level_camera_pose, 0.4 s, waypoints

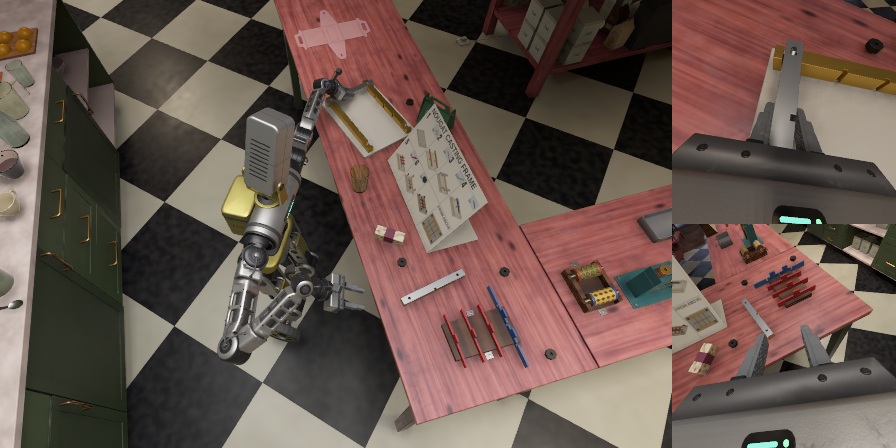R 32 1332 470, 85 53 -4, -4 0 -100, 46. L 17 1567 1649, 66 62 42, 51 4 -86, 28. Base. Camera 2547, -3 87 49, 100 3 0
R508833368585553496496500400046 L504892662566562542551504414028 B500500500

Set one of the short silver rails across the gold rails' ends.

R508833367 L504892662567562541551501414018
